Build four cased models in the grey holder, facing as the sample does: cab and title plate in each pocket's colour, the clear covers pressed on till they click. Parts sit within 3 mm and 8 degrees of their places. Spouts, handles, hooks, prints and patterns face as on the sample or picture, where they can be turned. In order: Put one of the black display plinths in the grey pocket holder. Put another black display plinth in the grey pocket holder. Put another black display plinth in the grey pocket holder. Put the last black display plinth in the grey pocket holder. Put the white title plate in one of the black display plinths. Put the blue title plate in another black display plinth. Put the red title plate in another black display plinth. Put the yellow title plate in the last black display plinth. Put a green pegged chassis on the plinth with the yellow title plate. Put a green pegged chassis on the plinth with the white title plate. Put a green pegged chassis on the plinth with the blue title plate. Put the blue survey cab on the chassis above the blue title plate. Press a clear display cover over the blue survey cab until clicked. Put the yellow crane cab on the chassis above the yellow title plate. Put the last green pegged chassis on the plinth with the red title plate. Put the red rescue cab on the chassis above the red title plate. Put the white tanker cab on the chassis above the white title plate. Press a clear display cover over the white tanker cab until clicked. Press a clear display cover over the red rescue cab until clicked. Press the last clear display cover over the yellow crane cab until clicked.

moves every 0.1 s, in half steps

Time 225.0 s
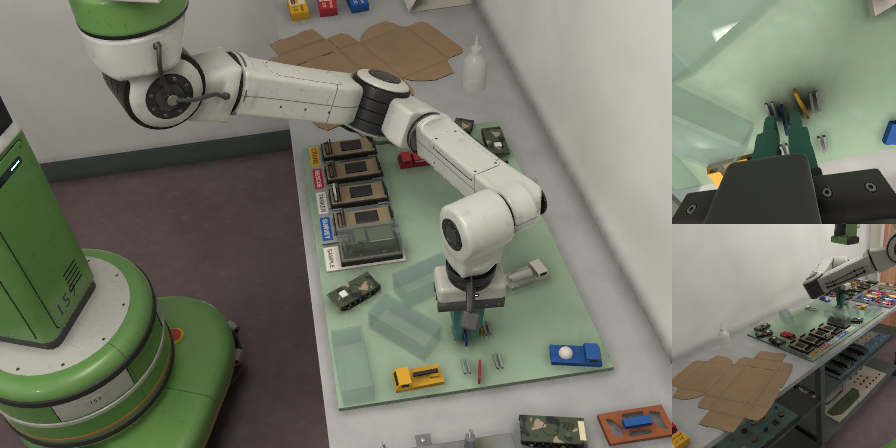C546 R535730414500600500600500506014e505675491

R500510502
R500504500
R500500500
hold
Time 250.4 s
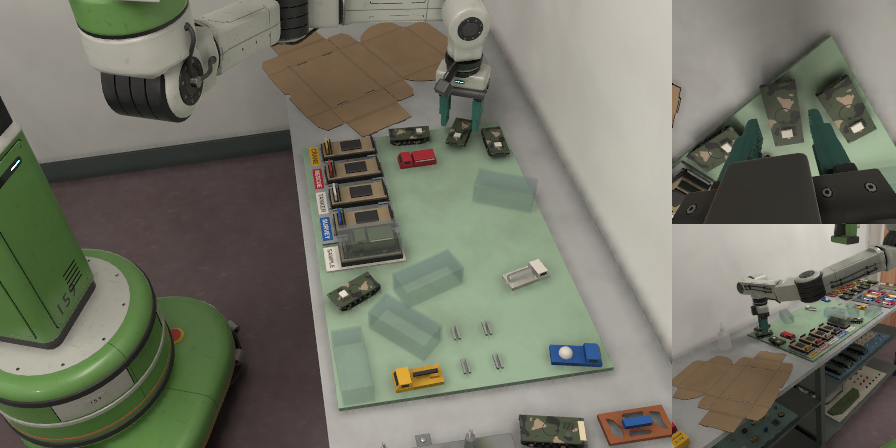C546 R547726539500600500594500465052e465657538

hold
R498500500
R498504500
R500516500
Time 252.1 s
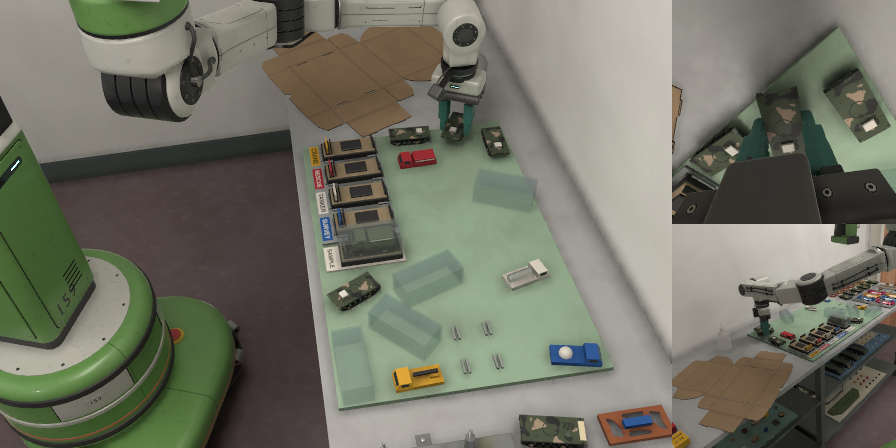C546 R544727538500600501591500459037e463658538

R427420489498540500500
R399430485500554500500
R383452482500566502500e388472527
R374476480500570502500e381480518
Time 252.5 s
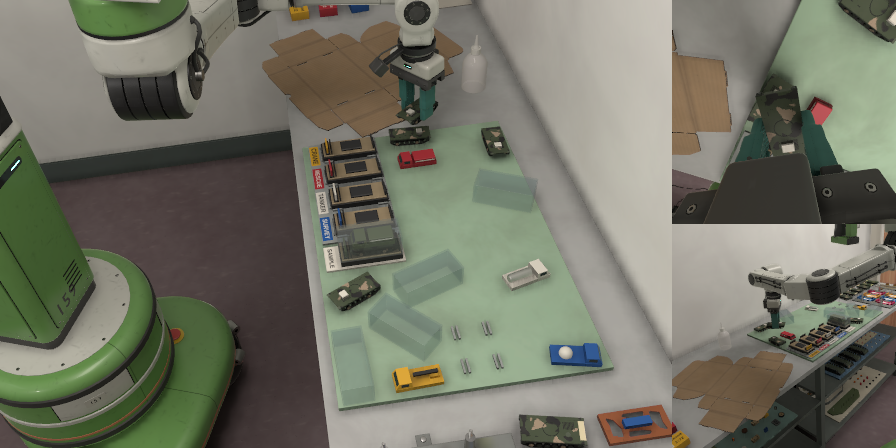C546 R522714535501600501566500425037e443651545

R372492480500570502500e381488508
R377500481500568502500e389490499
R389504483500564502500e398490493
R415522485500548502500e419498490
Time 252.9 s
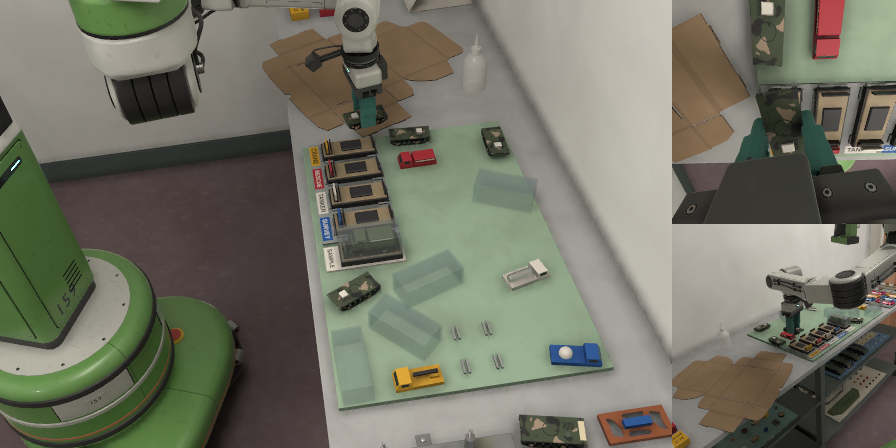C546 R497714531501600501524501403037e418648546

R441540490500532502500e445514489
R468546495500518502500e473520491
R488542498
R498524500500502500500
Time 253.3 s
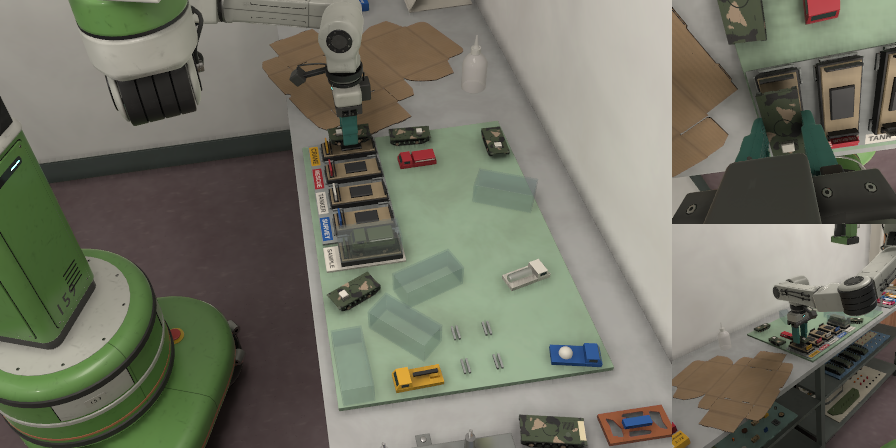C546 R491724530500600501513501401037e411652544

hold
R502500500
hold
hold
hold
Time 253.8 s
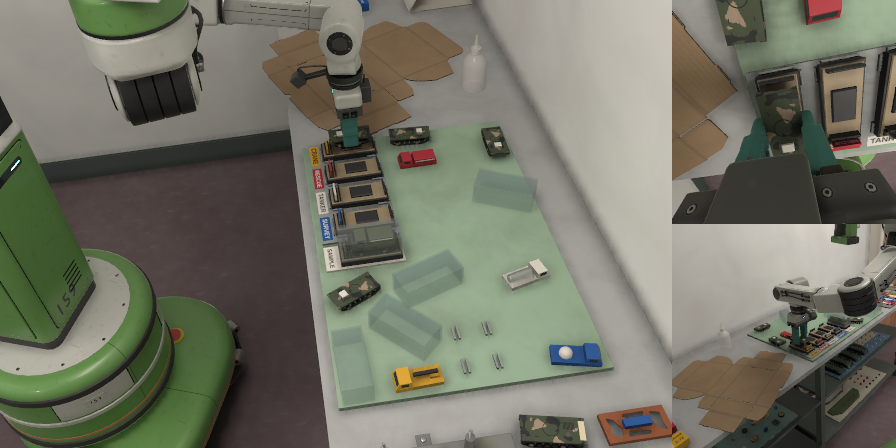C546 R491724530500600501513501401037e411652544

R500504500498500500500
R500510500498498500500
R500514500
R500512500
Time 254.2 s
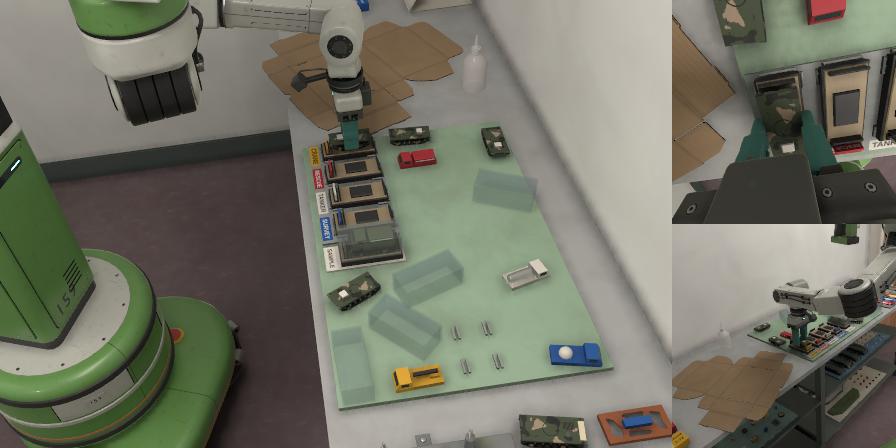C546 R491726530500600500514500401037e411654543

R500510500
R500508500
hold
R500502500
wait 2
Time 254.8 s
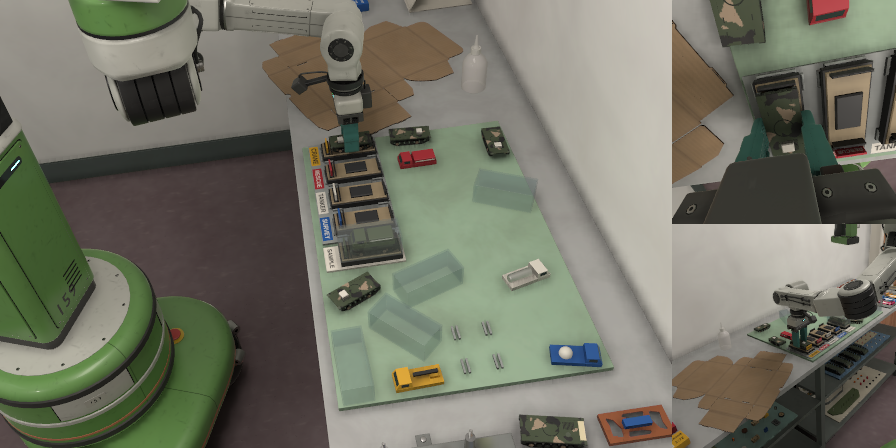C546 R491728530500600500514500401037e411655543

R500500500
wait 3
R500500500500500500510
R500500500500500500508
hold
hold
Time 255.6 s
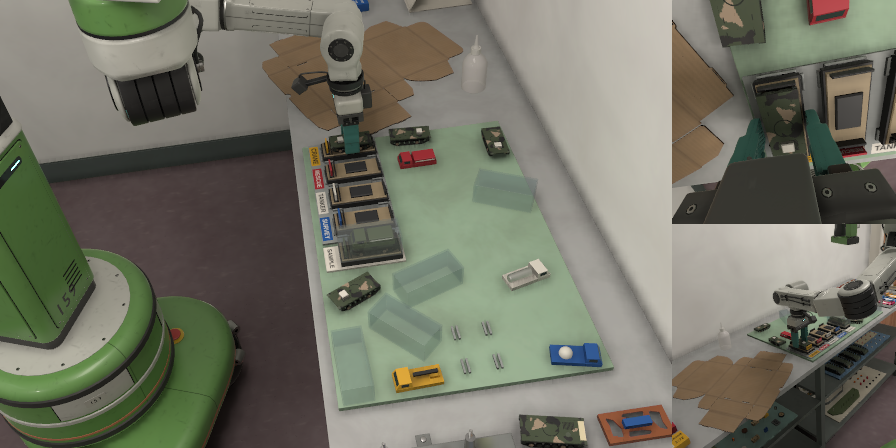C546 R491728530500600500514500401045e411655543

R500492500
R500476500
R500462500
R502456500500498500500
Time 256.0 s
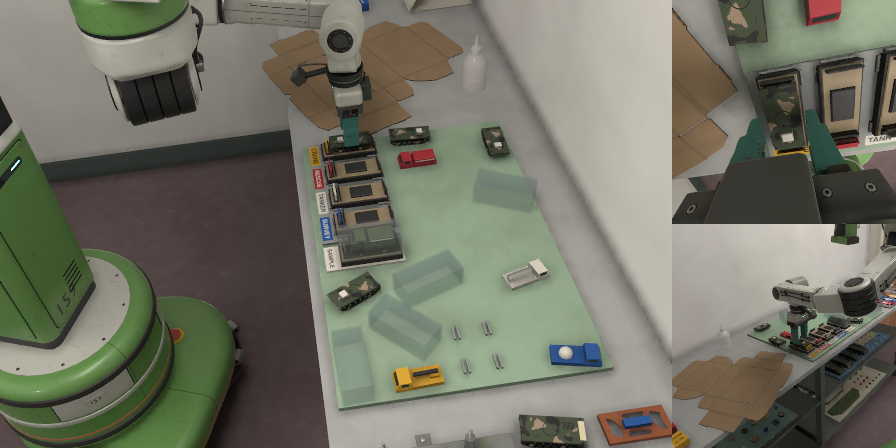C546 R491722531500600500514500401045e411652544

R512462500500492500500
R535478498500480500500
R561494500500464500506
R589498501500446500500e588510509
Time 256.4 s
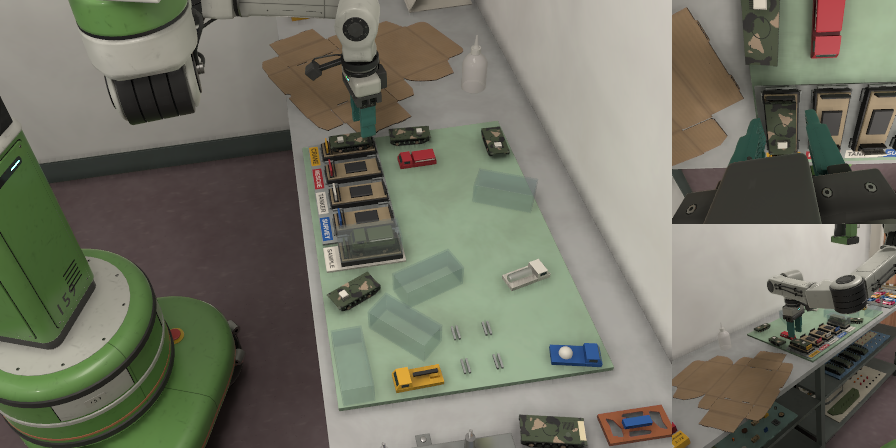C546 R501718531500600500534500406045e418652545

R608500500500434500500e609512505
R618500498500428500500e616512498
R620500498500426498500e617512490
R622498501502426498500e619508482
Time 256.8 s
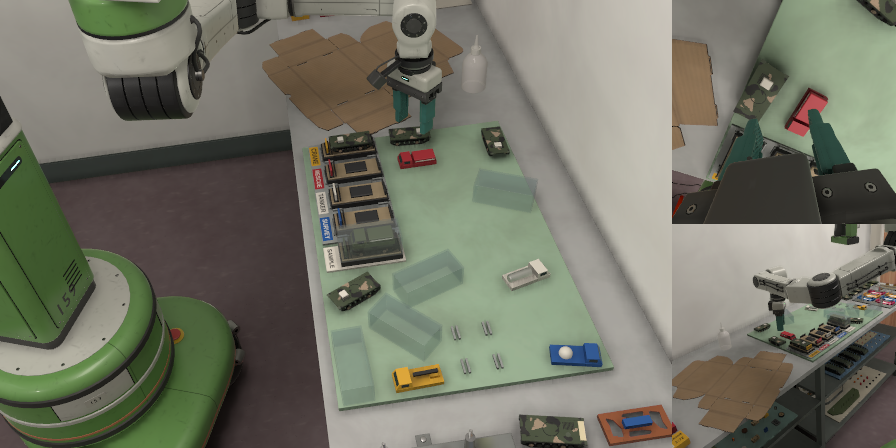C546 R526718530500600500577500437051e442654545

R622500501502426500500e618506474
R624500499500426498500e618502465
R618506500500428498500e613502459
R606518500502436498500e603506453
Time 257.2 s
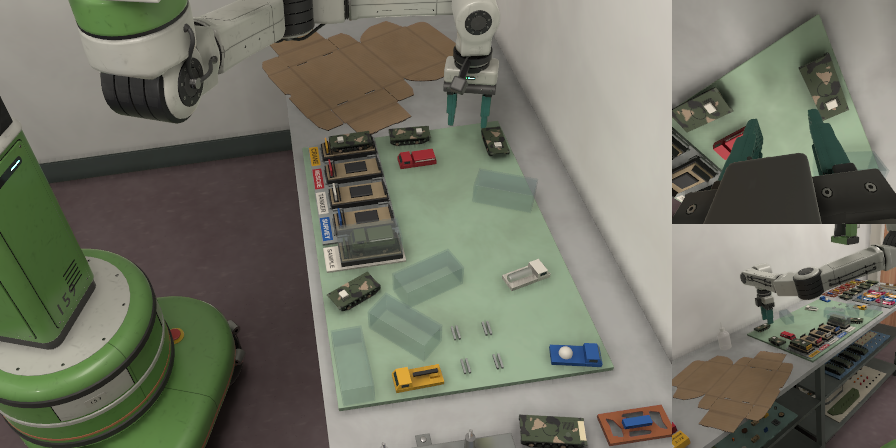C546 R552719530499600500599501485051e467654537

R587530501502446498500e585508454
R560536502500464498500
R534534502500480498500
R514520502502490498500
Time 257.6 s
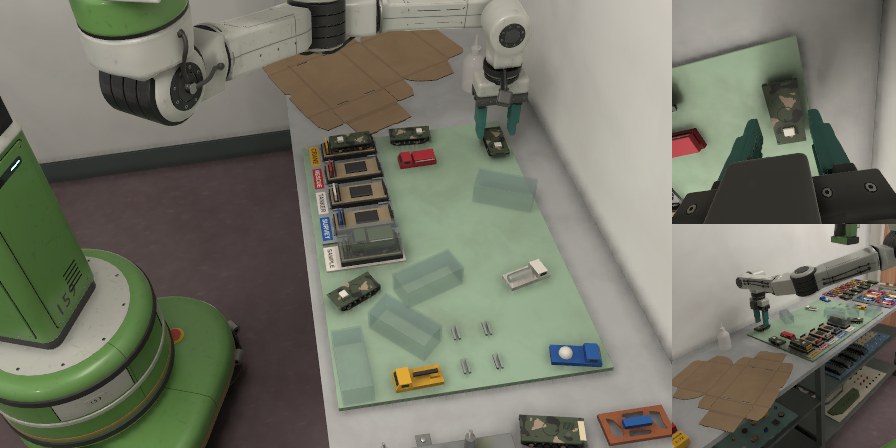C546 R563726530499600500600501509051e481657529

hold
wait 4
R500498500
hold
hold
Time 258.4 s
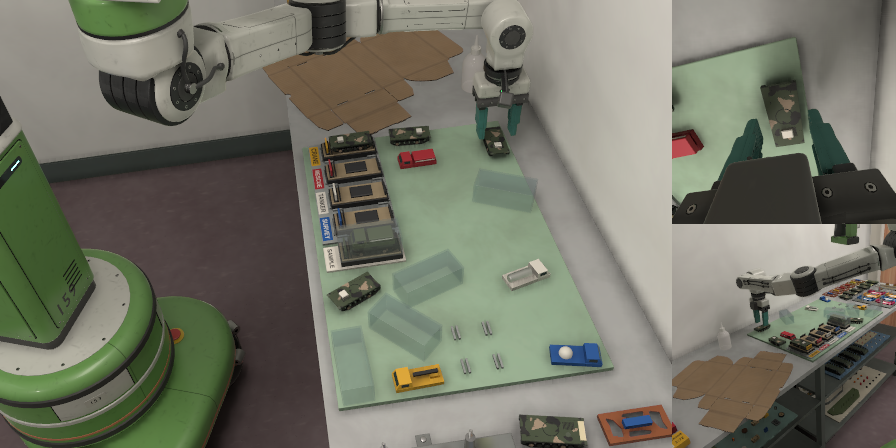C546 R564726530500600501600500510051e482657528

R500510500498502500500
R500522498
R500528498
R500524498500500500478
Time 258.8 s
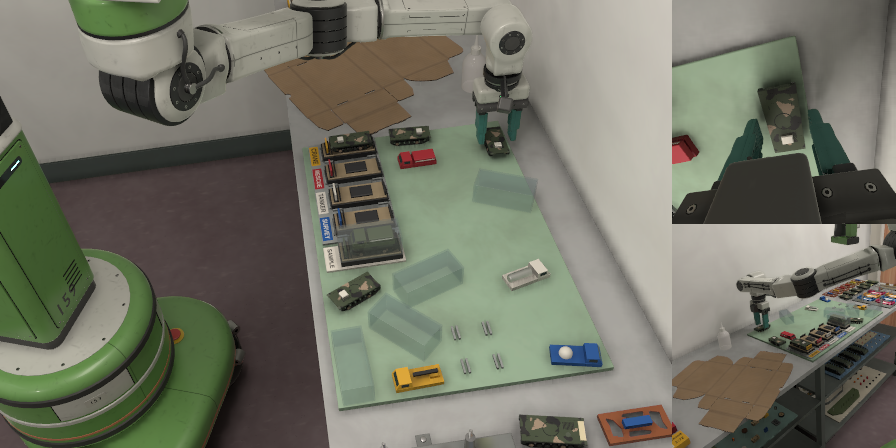C546 R564730530500600500600500509051e482659527

R500516502
hold
hold
R500500498
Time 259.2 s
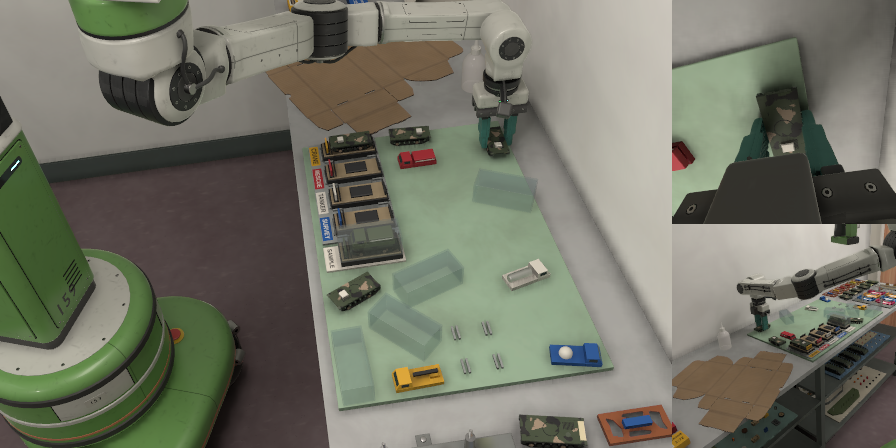C546 R564732530500600500600500509038e482660527

hold
hold
R487480494500508500500
R470458487500520500500
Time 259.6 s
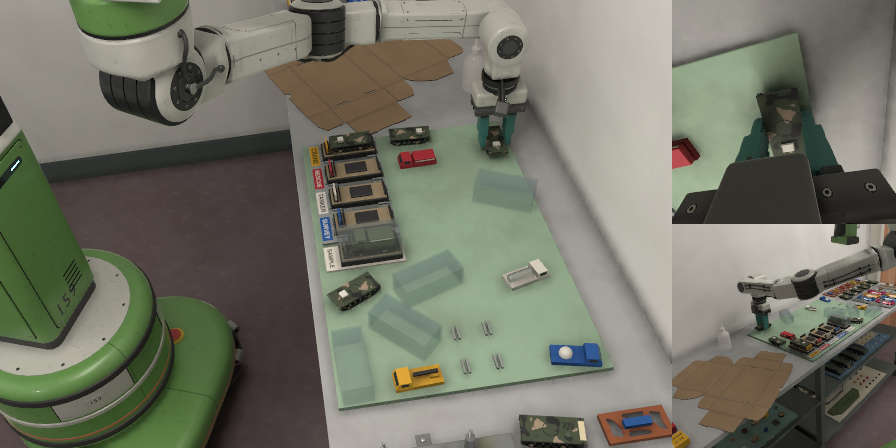C546 R562729529500600500600500505037e481660528

R442434474500536500500e442472545
R418426459500552500500e424468552
R397442448500566502500e413478548
R386470442500574502500e410492539
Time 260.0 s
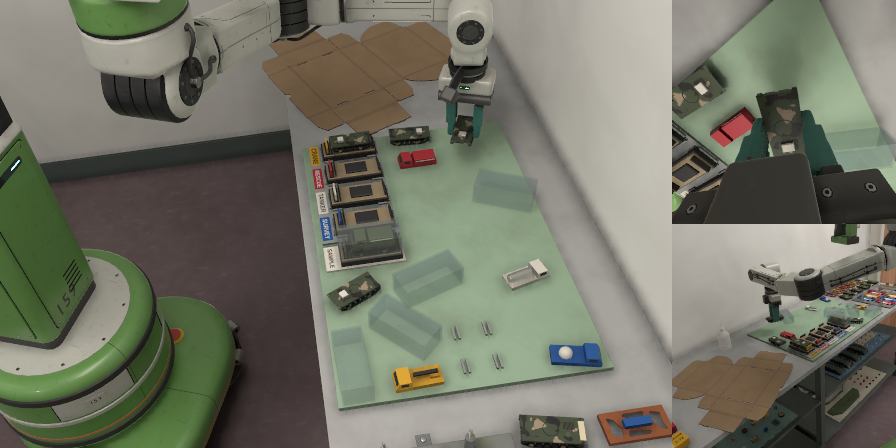C546 R544717520501600500593499464037e465655538

R383488439500576502500e411496531
R383496439500576502500e415498524
R383500439500576502500e418498518
R382500441498576502500e420494515
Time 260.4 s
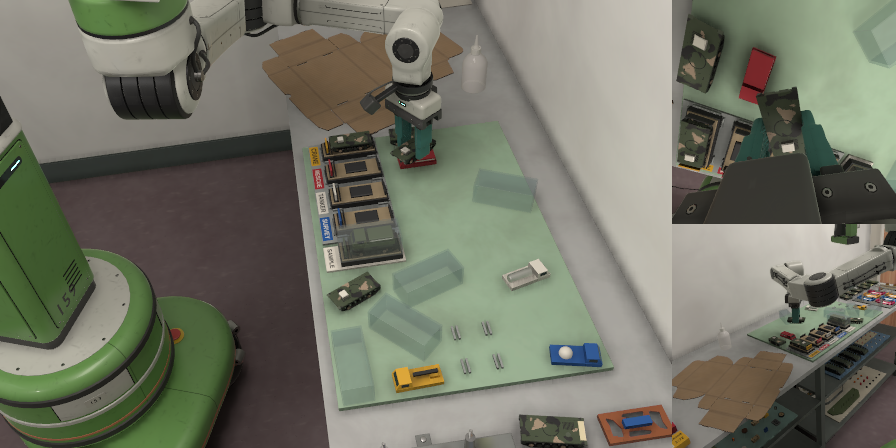C546 R518716507501600501560500420037e446654544

R388500442498574502500
R396502446500568502500
R418510457500554502500
R444520472500538502500
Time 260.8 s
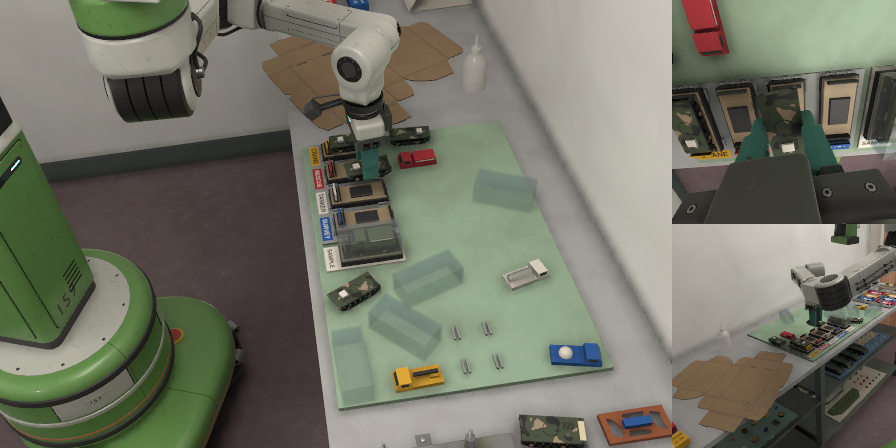C546 R499717497501600500519500402037e432653545

R472532485500520502500
R491536494
R498524500500502500500
hold
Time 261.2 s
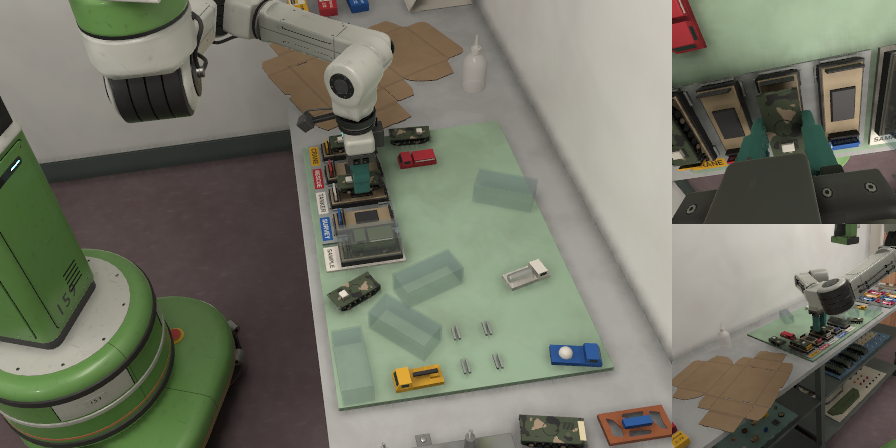C546 R496723496500600500513500401037e430656545

R500500500
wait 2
R502504500
R502510500500498500500
R502512500
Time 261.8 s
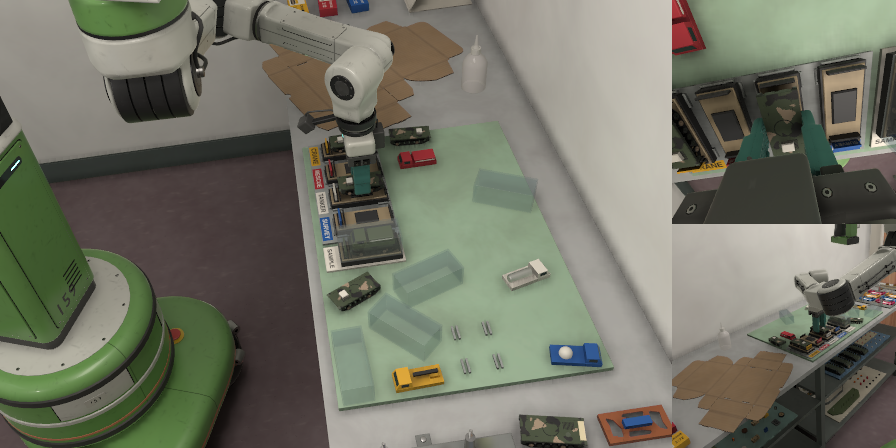C546 R496725496500600500514500401037e430657545

R500512500
R500512500
R500510500
hold
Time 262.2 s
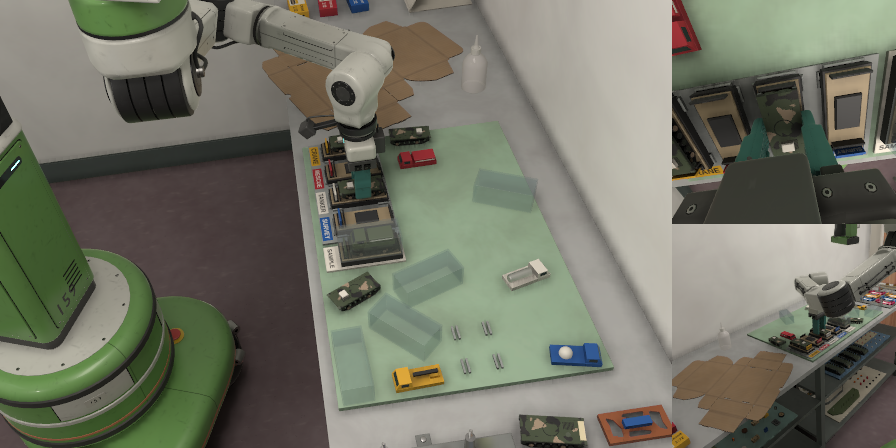C546 R497727496500600500514500401037e430658544

hold
R500502500500500500510
R500502500500500500508
hold
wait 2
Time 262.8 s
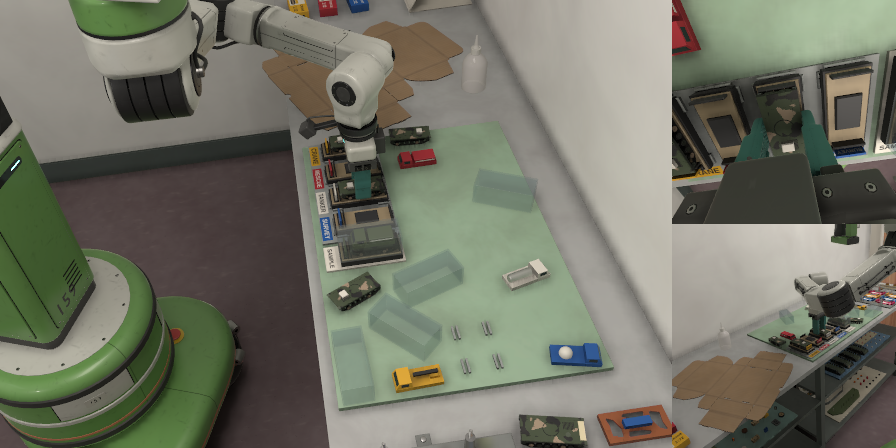C546 R497727496500600500514500401041e430658544

hold
R500496500
R500478500
R500458498e505474507
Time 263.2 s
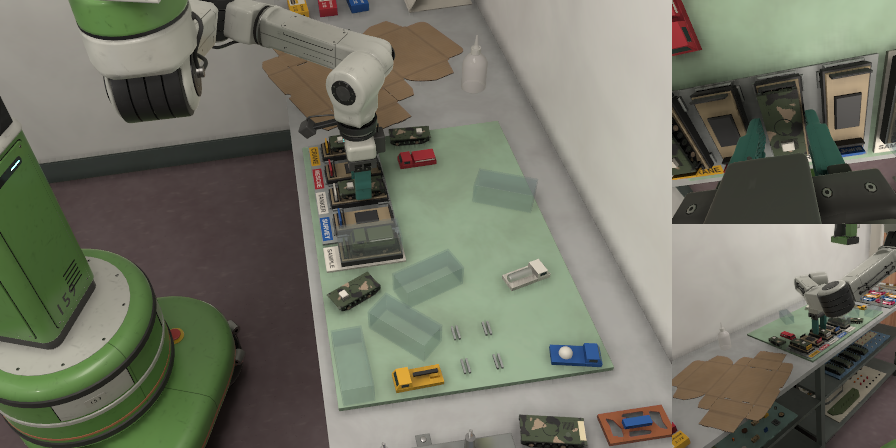C546 R497726496500600500514500401045e430658544

R499436492500498500500e510460510
R497424479500496500506
R496440451500490500500
R495468422500482500500
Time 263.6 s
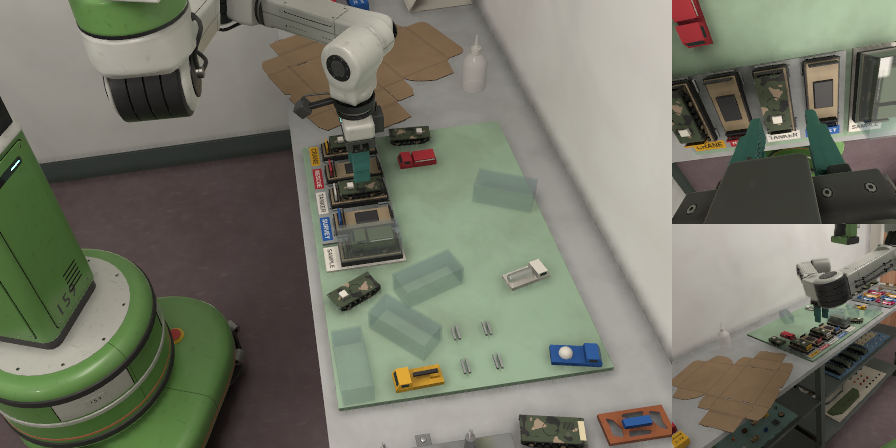C546 R496712491500600500518500402045e435651546

R494488395500476500500
R490498379500472500500
R492500371500470500500e633542456
R492500369500470500500e650522443
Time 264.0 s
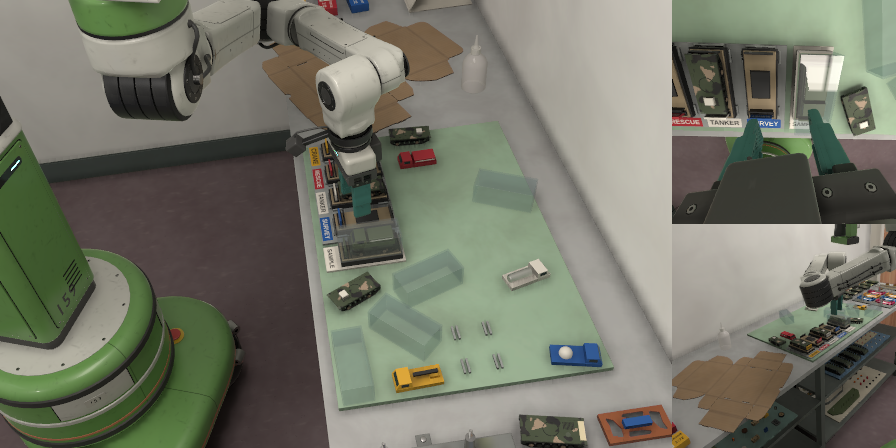C546 R494710466500600500537500407051e458659540

R491506375498470502500e644512429
R491516385498472500500e631506421
R493544410498478500500e595510429
R495568436500486500500e552534446
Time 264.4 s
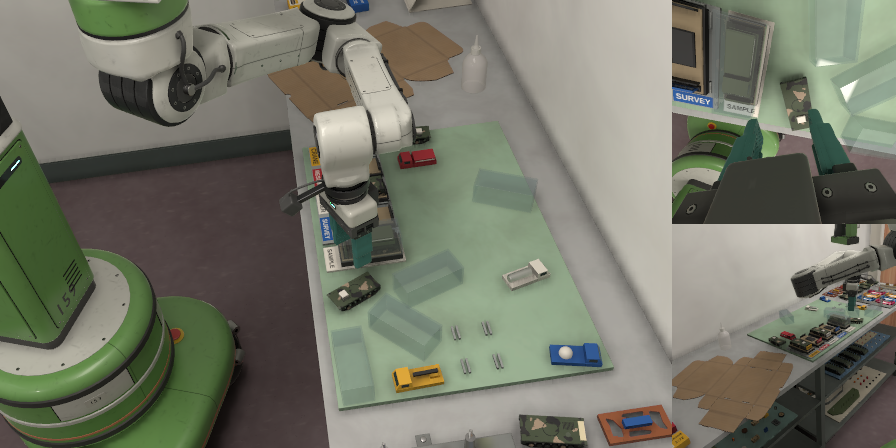C546 R493715442500600500554500416051e486661524

R498566467500492500500e513542472
R500548488e495528495
R500524500e491512505
Re495504503
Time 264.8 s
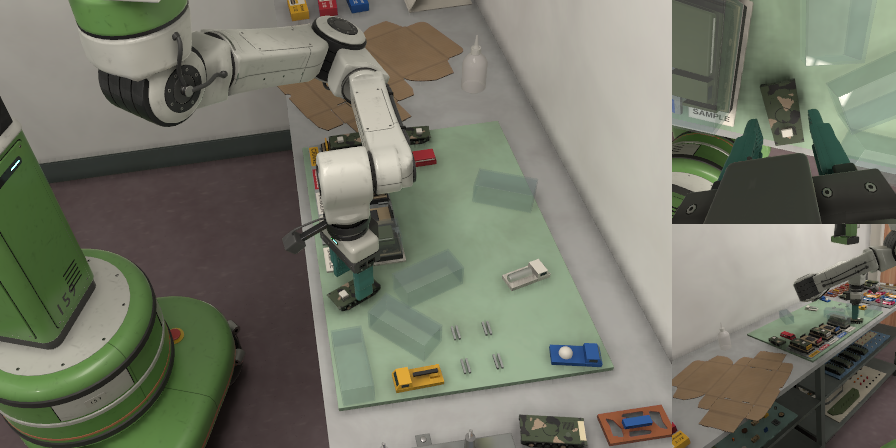C546 R492726437500600500557500418051e487667520

R500500500
hold
R500502500
R500510500
R500522500498500500500
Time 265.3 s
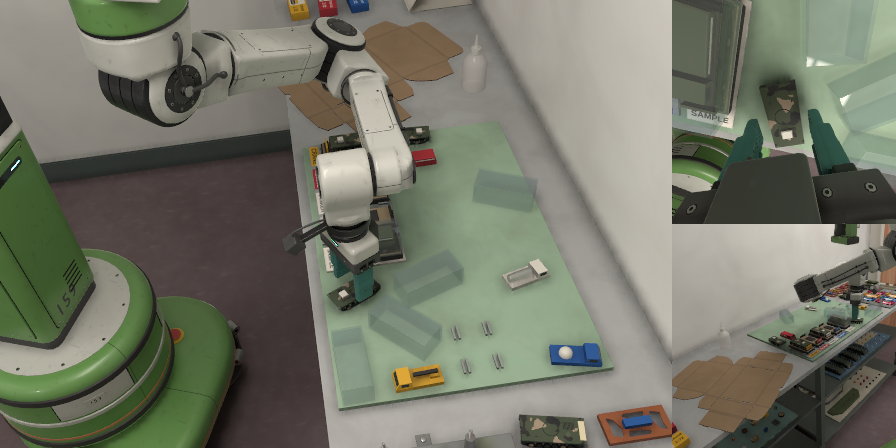C546 R492727437500600500557500418051e487668520

R500526500
R500524500500500500478
R500514500
R500506500
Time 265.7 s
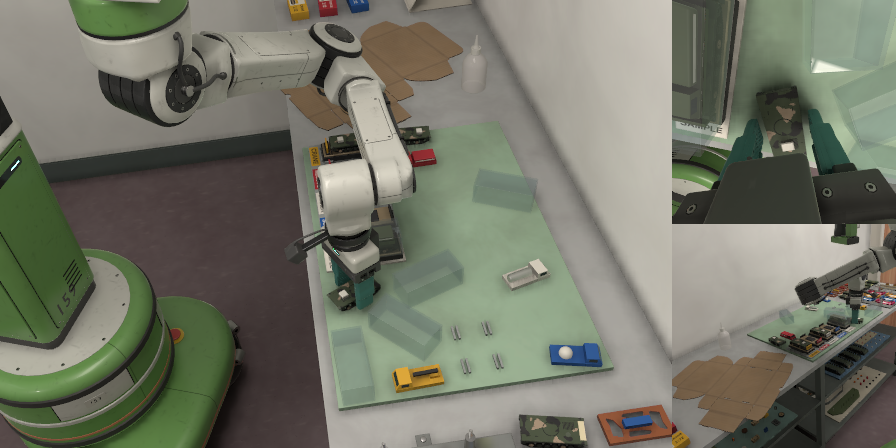C546 R492732437500600500557500418051e485670520

hold
hold
hold
R500484500
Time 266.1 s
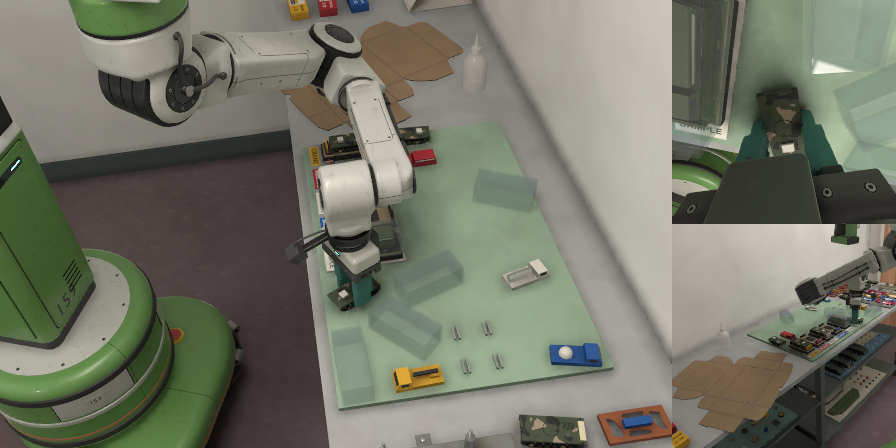C546 R492732437500600500557500418037e485670520

R500464500
R500440502e516468503
R501424506e517458507
R502420523500508500500e502450523
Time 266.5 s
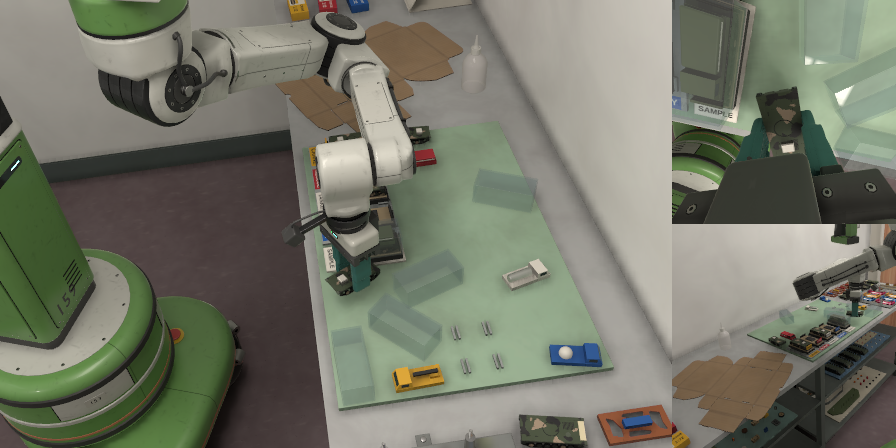C546 R493720438500600500557500418037e488664521

R507430544500516500500e479444541
R510456573500522500490e440444563
R512480595500530502500
R516494610500536502500
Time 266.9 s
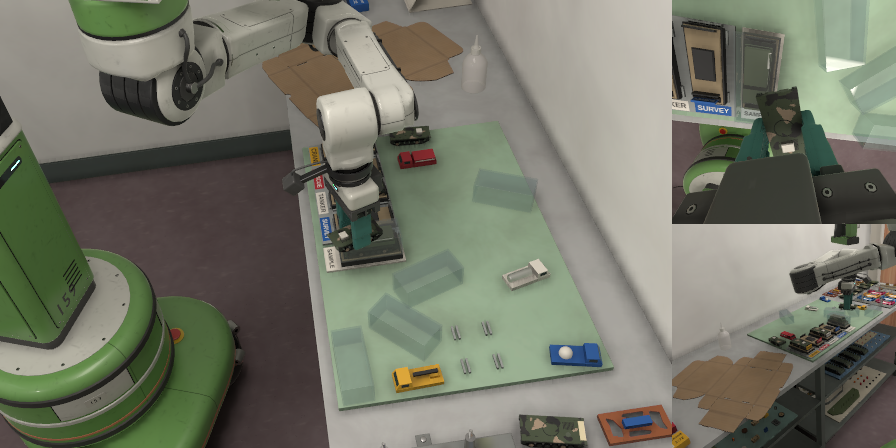C546 R495710452500600499542499409037e476653533

R517500613502536500500
R515506602502532498500e399462545
R512514585500528500500e418472530
R508536558500520500500
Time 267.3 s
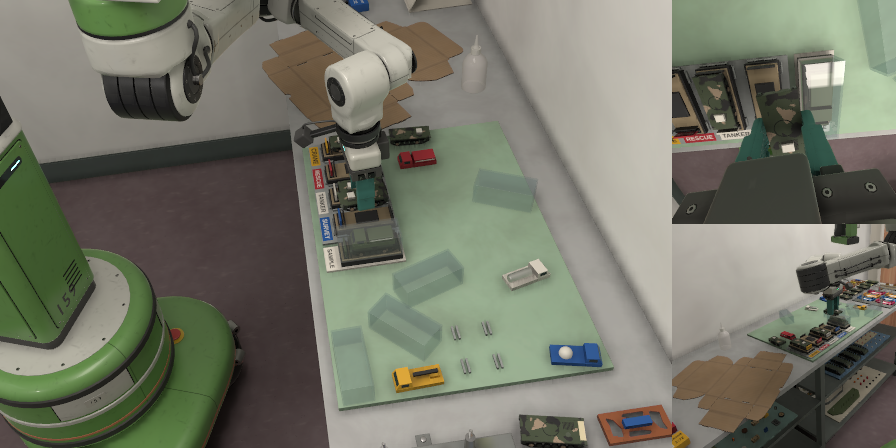C546 R498712474500600499519500402037e454645544

R504558533502512500500
R502556514
R501540504
R500520500
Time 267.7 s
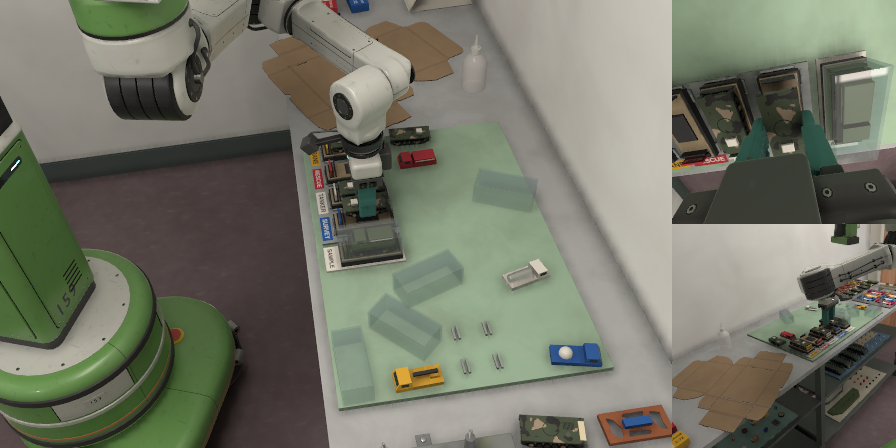C546 R499723479500600500514500401037e450650544

hold
R500500498
hold
hold
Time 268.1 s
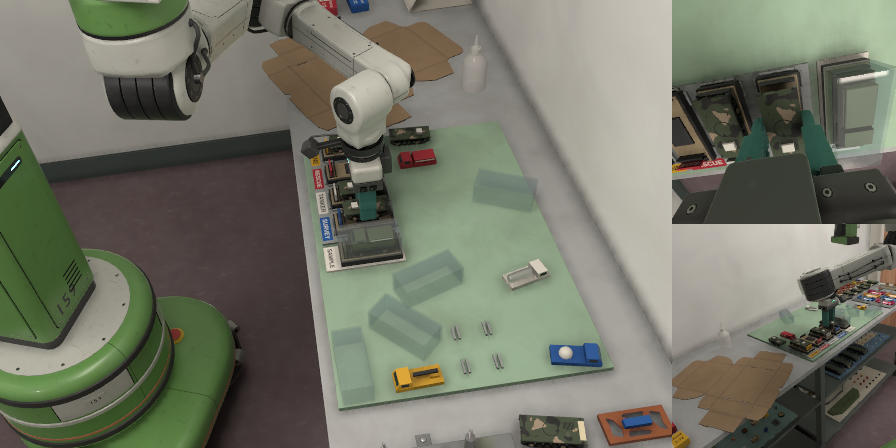C546 R499724479500600500514500401037e450651544

hold
R500504500498502500500
R500510500
R500514502
R500512500500500498500
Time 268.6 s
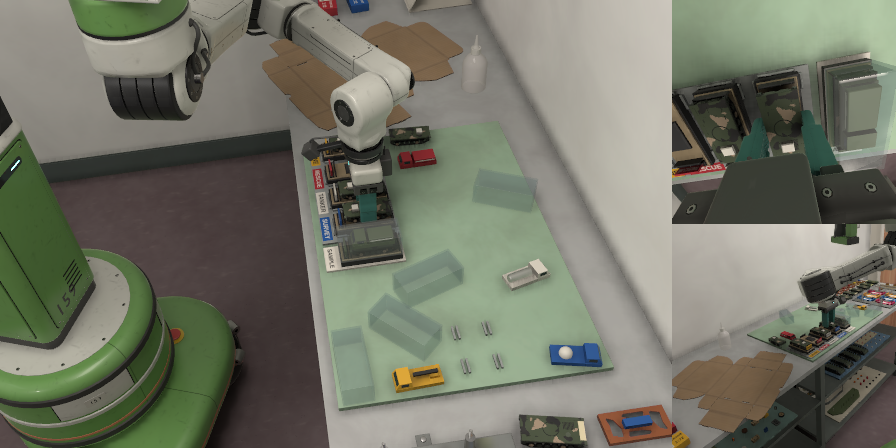C546 R499726479500600500513500401037e450652544

R500510500
R500508500
hold
hold
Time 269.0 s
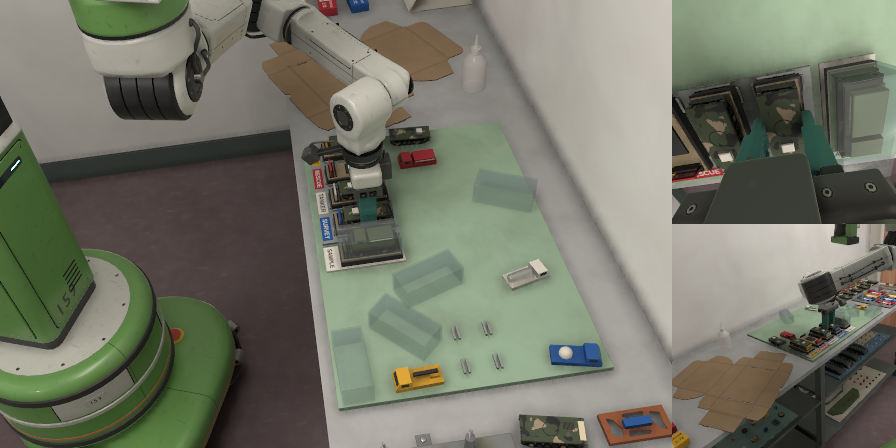C546 R499727479501600500513500401037e449653544

R500500500500500500510
R500500500500500500508
hold
hold
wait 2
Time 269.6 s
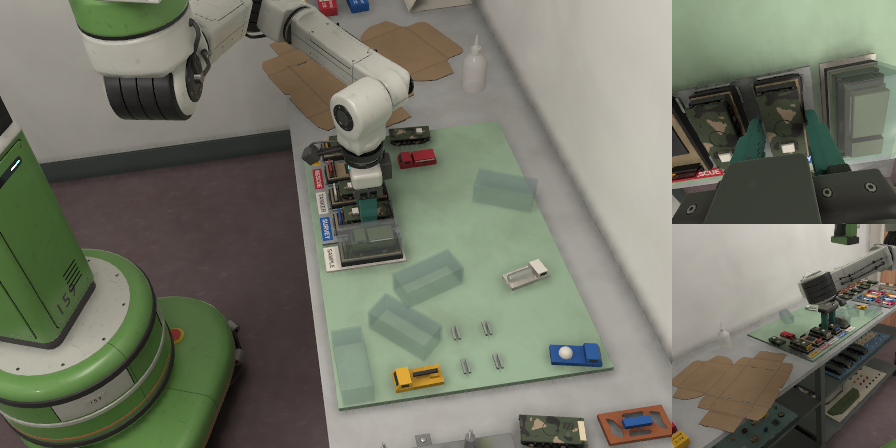C546 R499727479500600500513500401045e449653544

R498496500
R498480500
R500462500
R502448498500504500500
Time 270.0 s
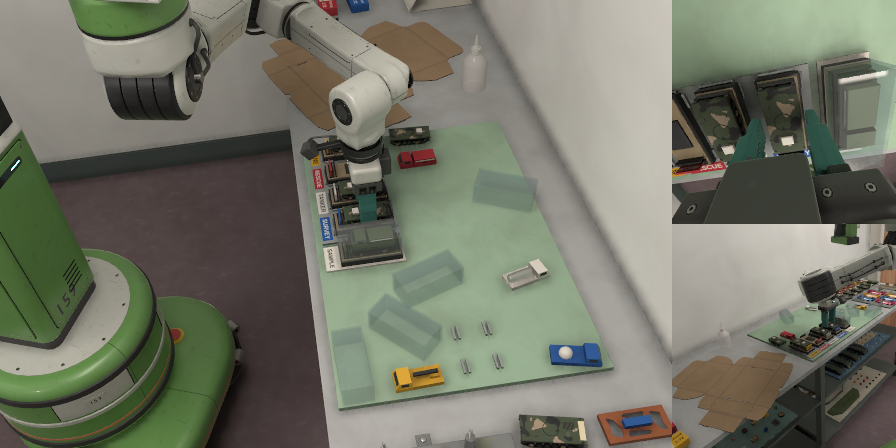C546 R499723479501600500513500401045e449651544

R507444497500508500500
R520462489500520500500e531468497
R534486479500536502500
R552498468500554502500
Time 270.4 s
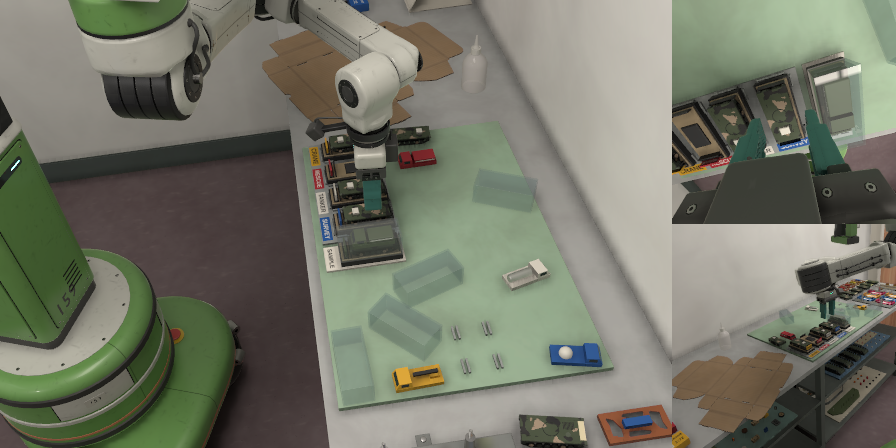C546 R503715476500600500498500400045e456645543

R566500461500566500500e576520472
R571500455500574498500e579522465
R571500453500576500500e582508461
R571498451500578500500e585492456
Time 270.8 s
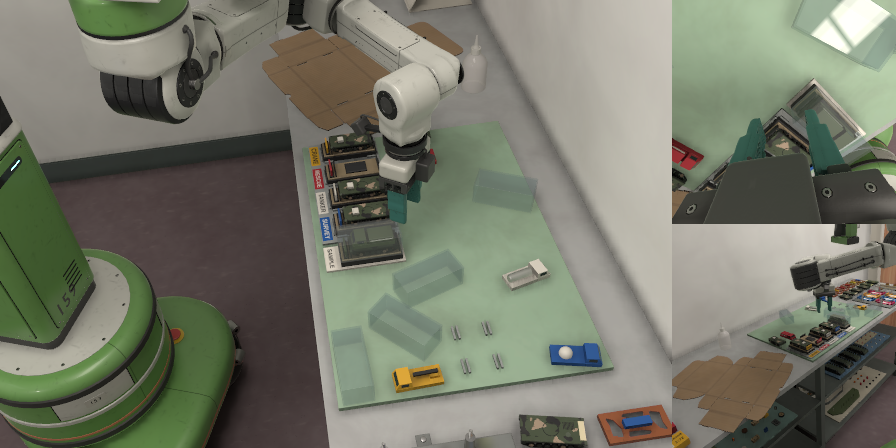C546 R517715467499600500447499415045e473647536

R570498449500578500500e578488457
R568498447498576498500e573490452
R566500444498576498500e566508448
R564500444500578498500e560522445
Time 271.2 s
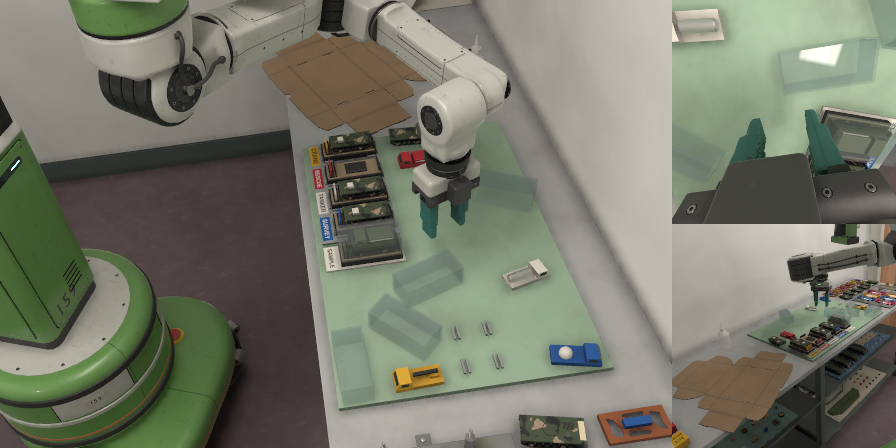C546 R532715456499600500409499458045e489646525

R564500444500578500500
R563498442500578500500
R561498439500578498500
R560500437500576498500
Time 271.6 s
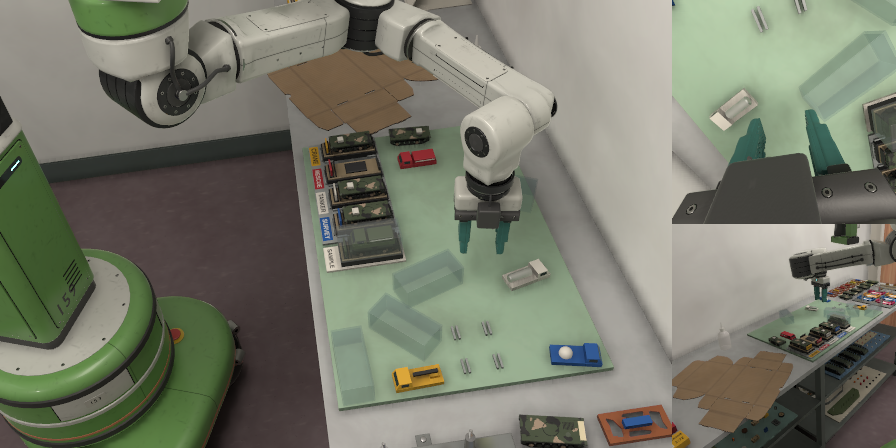C546 R546715443499600500401499515045e502648512

R558500437500576498500e550492432
R556498437498578498500e546488431
R556498435498578500500e543488428
R554500432500578500500
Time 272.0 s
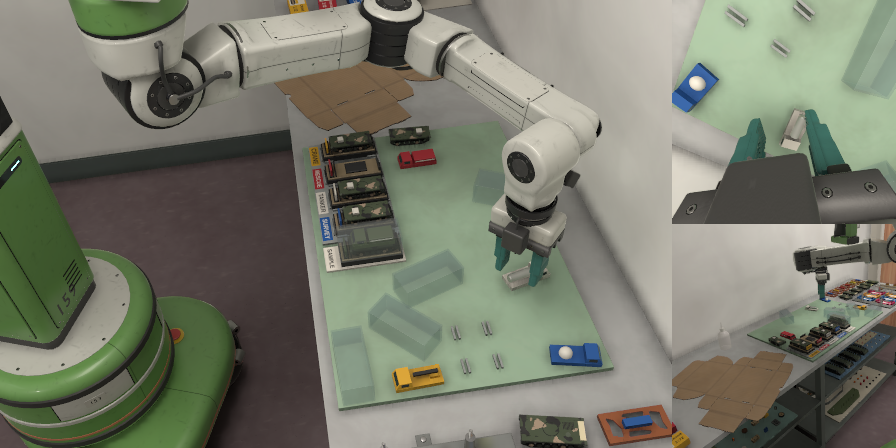C546 R558715429499600500425499566045e513646496

R552500432500578498500
R550500432498578498500
R546504431498576498500
R542526434498570498500e522508417
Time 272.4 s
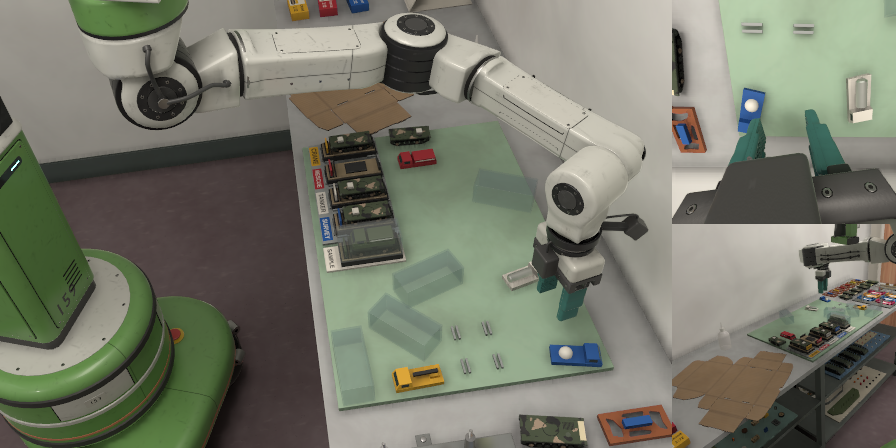C546 R569716414500600500474500596045e519646478

R536546441500562500500
R526552458500544500500
R515544474498528498500
R508526491
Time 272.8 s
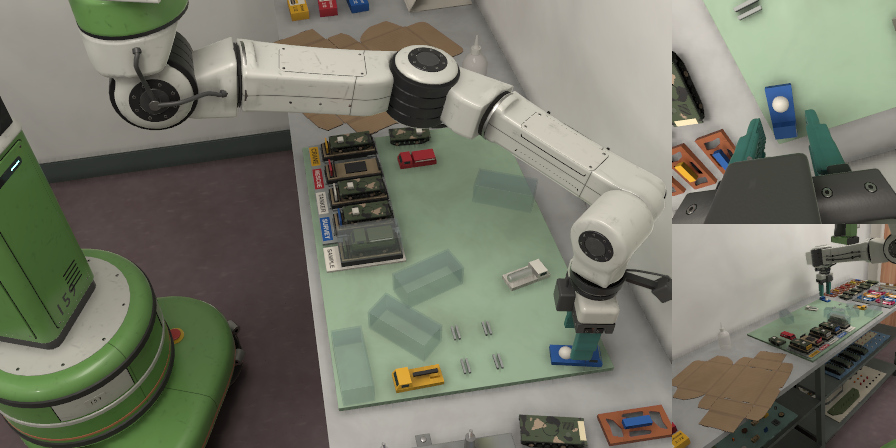C546 R575726404500600500508500600045e521651464

R502508498500504498500
hold
hold
R500512500
